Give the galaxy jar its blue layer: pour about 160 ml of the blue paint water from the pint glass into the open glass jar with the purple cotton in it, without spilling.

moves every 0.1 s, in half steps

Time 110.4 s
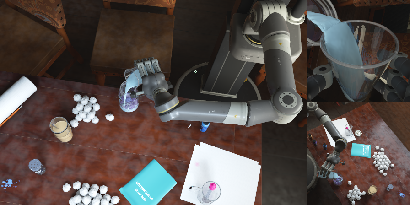C565 R502790413469549582491413548065t500453675i530540678m500541678r470539678e622745356

R500494500503500497500
R499496497503500497500
R501496498504500495500
R500496500504500495500
R498496499503500497500
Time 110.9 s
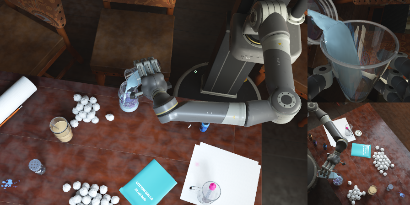C565 R502789413470547583487412545065t500453675i530540678m500541678r470539678e620745356

R499496497503500497500
R501496498503500497500
R500496500504500495500
R500496500504500495500
R498496499503500497500
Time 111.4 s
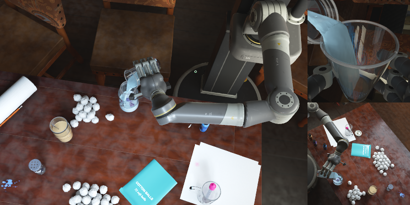C565 R501789413472545585484411542065t500453675i530540678m500541678r470539678e619745356

R498494499503500497500
R501494498504500495500
R501494498504500495500
R499496497504500495500
R498496499504500495500
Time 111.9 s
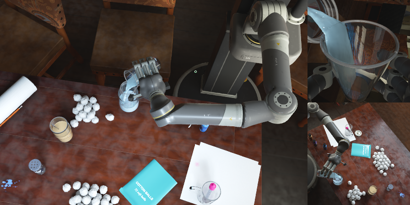C565 R501788412474543586481410539065t500453675i530540678m500541678r470539678e617745356

R498496499
R502500501496500505500
R505508504489500513500
R509512506481500521500
R507512505477500525500
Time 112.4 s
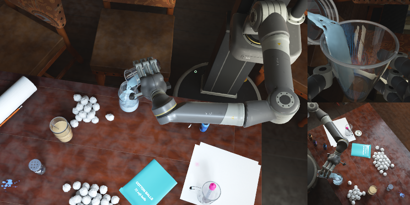C565 R502789413470547583488412546065t500453675i530540678m500541678r470539678e620745356

R507512505476500527500
R505512504475500527500
R504512501475500525500
R504510501480500524500
R503506499488500515500
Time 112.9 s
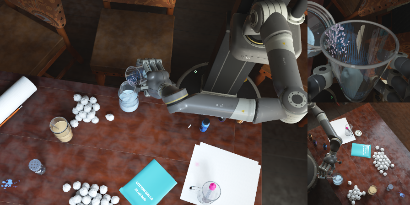C565 R502793414457556571509424565065t500453675i530540678m500541678r470539678e630744356

R503500499496500505500
R500498500
hold
hold
hold
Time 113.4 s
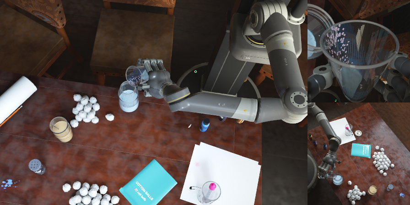C565 R502794414456556570511426566065t500453675i530540678m500541678r470539678e631744356

hold
hold
hold
hold
hold
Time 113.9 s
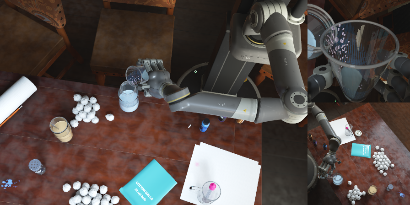C565 R502794414456556570511426566065t500453675i530540678m500541678r470539678e631744356

hold
hold
R502498501497498501500
R506496502496496505500
R512494503492496510500
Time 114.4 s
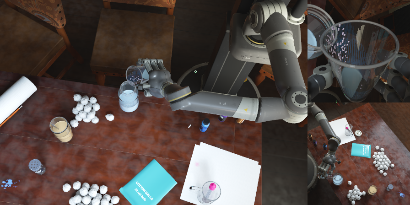C565 R503793414454556569511427567065t500453675i530540678m500541678r470539678e632744356

R515492500486492514500
R520490488483488517500
R524486477479488520500
R522484459477486521500
R517486445476486523500e570486519
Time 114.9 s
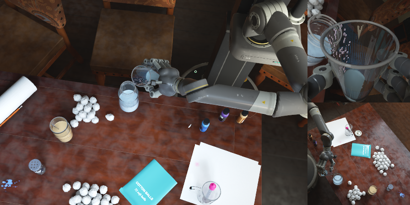C565 R508791408438558552514442581065t500453675i530540678m500541678r470539678e648738359

R511488429474486522500e557498518
R502490417475484520500e547496516
R491494408476484518500
R480500404476486517500
R469504402477486515500
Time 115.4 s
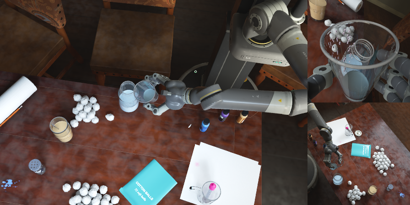C565 R506789385421554529511466593065t500453675i530540678m500541678r470539678e658738363

R462508406480486512500
R453512411481486510500
R448518413481486510500
R444520418482488508500
R441524419484488507500
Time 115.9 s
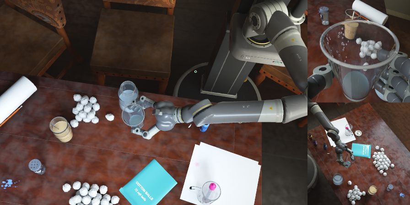C565 R493793359414550510502484599065t500453675i530540678m500541678r470539678e649738360

R435528423484488507500
R432532426486488508500e422496487
R430536432487490506500e427522489
R431540434488490504500e431548490
R430546436490490503500
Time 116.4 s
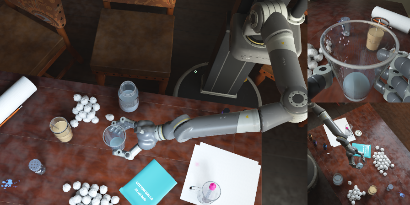C565 R474803340411545496494496600065t500453675i530540678m500541678r470539678e630744356

R433552441493490502500
R439556453495492502500e434554504
R452554464e443568508
R469548475e464560510
R482538485500498500500e477540508
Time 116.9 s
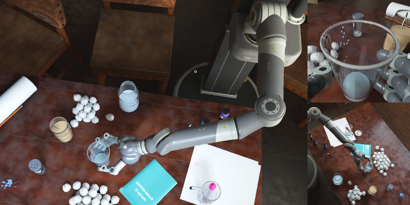C565 R460818329410543490489500599065t500453675i530540678m500541678r470539678e614759358

R492526493e485526505
R497514497e490514503
R499508497e497502501
Re500496500
hold
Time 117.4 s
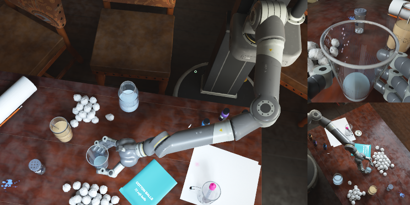C565 R458822328410543490488500599065t500453675i530540678m500541678r470539678e612763358

R500500500
hold
hold
hold
hold
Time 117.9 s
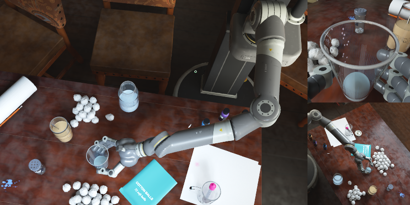C565 R458822328410543490488500599065t500453675i530540678m500541678r470539678e612763358

R500502500t500527494i500486497m500485497r500486497
Rt500510498i500494499m500494499r500495499
Rt500499500i500501500m500501500r500501500
Rt500498500i500502500m500502500r500502500
Rt500497500i500503500m500503500r500503500
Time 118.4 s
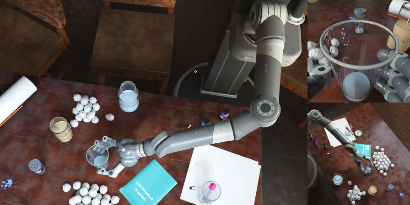C565 R458822328410543490488500599069t500450675i530542678m500543678r470541678e612763358

Rt500497500i500504500m500504500r500504500
Rt500489500i500514500m500512500r500515500
Rt500482500i500520500m500519500r500521500
Rt500487500
hold
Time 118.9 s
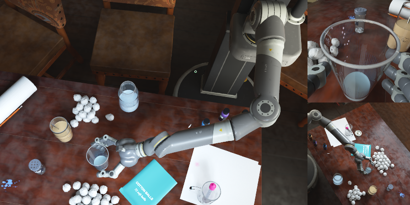C565 R458822328411543490488500599100t500436676i530561678m500560678r470560678e612763358

Rt500498500i500503500
hold
hold
hold
R502498501
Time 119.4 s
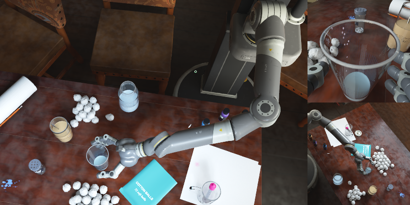C565 R458822328411543490488500599105t500435676i530564678m500563678r470563678e612763358

R508496501
R516492502
R533482504e531478493
R549472506e550470492
R564462508e565468493
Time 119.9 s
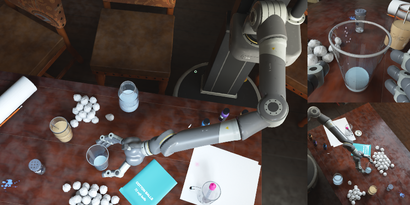C565 R466818328411543489488500599105t500435676i530564678m500563678r470563678e619757357

R571454511
R571448511
R568448514
R560452513
R549456511
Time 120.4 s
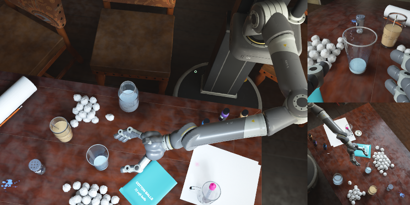C565 R484805330411543489488500599105t500435676i530564678m500563678r470563678e639748357

R534468507
R519480505
R507490505
hold
hold
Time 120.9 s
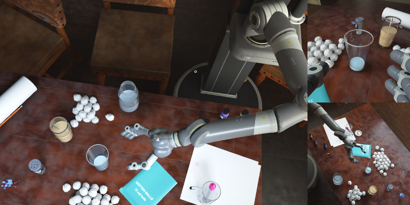C565 R490800331411543489488500599105t500435676i530564678m500563678r470563678e645743358

hold
R500500500
hold
hold
hold
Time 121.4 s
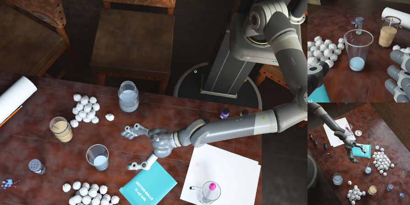C565 R490800331411543490488500599105t500435676i530564678m500563678r470563678e645743358

hold
hold
hold
hold
hold
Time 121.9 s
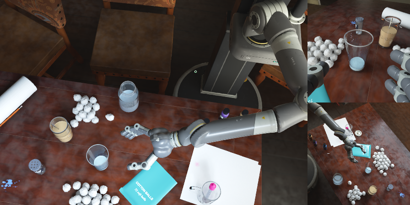C565 R490800331411543490488500599105t500435676i530564678m500563678r470563678e645743358

hold
hold
hold
hold
hold
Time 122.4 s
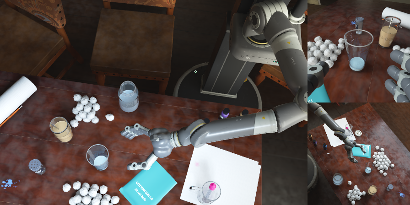C565 R490800331411543490488500599105t500435676i530564678m500563678r470563678e645743358

hold
hold
hold
hold
hold
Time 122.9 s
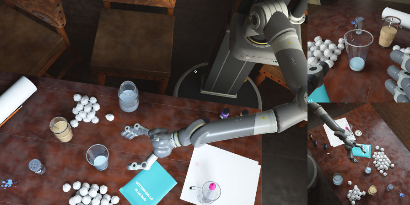C565 R490800331411543490488500599105t500435676i530564678m500563678r470563678e645743358

hold
hold
hold
hold
hold
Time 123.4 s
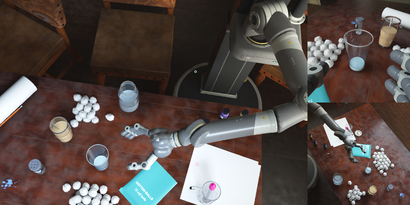C565 R490800331411543490488500599105t500435676i530564678m500563678r470563678e645743358

hold
hold
hold
hold
hold
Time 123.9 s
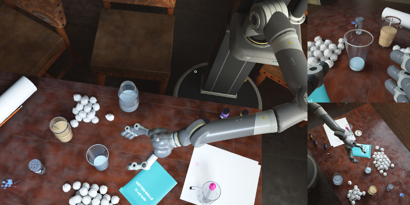C565 R490800331411543490488500599105t500435676i530564678m500563678r470563678e645743358

hold
hold
hold
hold
hold
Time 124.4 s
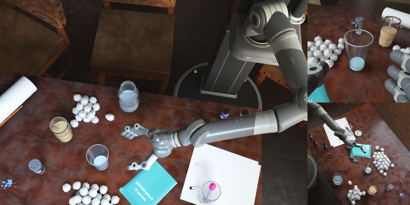C565 R490800331411543490488500599105t500435676i530564678m500563678r470563678e645743358

hold
hold
hold
hold
hold
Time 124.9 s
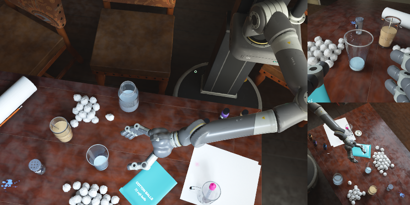C565 R490800331411543490488500599105t500435676i530564678m500563678r470563678e645743358

hold
hold
hold
hold
hold
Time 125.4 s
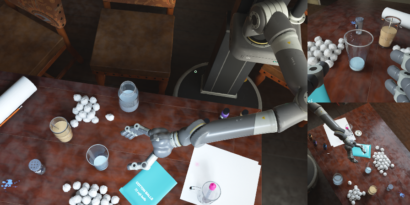C565 R490800331411543490488500599105t500435676i530564678m500563678r470563678e645743358

done
